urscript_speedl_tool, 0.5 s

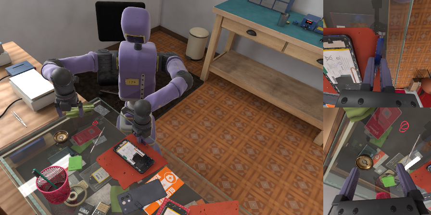R -290 681 634, 0 100 0, 100 0 7, 68. L -13 771 601, 0 100 0, 77 0 64, 10. Camera 788, 6 69 72, 100 -9 0

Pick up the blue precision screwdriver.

speedl(in_tool([0.000, 0.000, 0.000, 0.00, 0.00, 0.00]), a=5) # right
rq_move(0) # right
speedl(in_tool([0.008, 0.001, -0.031, 0.05, 0.07, -0.05]), a=5) # left
rq_move(255) # left
